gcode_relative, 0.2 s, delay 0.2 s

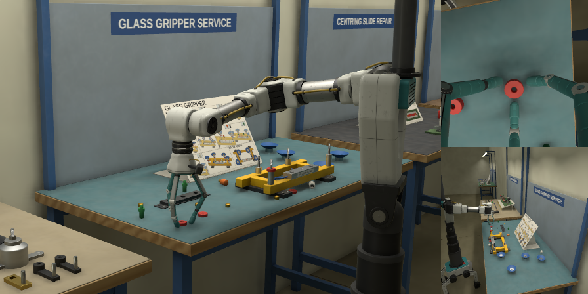R 561 53 12, 0 1 -100, 84 54 0, 41, tips 0 -26 199, 23 14 200, -23 13 199. Base. Camera -242 1658 618, 38 -90 -21, -92 -40 2

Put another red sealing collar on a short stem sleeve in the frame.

G91 G1 X0.0 Y0.0 Z0.0 A0.0 B0.0 C0.0 S27.6
M100 (thumb) 0.0 2.7 0.0
M100 (index) -2.3 -0.8 -0.1
M100 (middle) 2.8 -2.6 -0.1
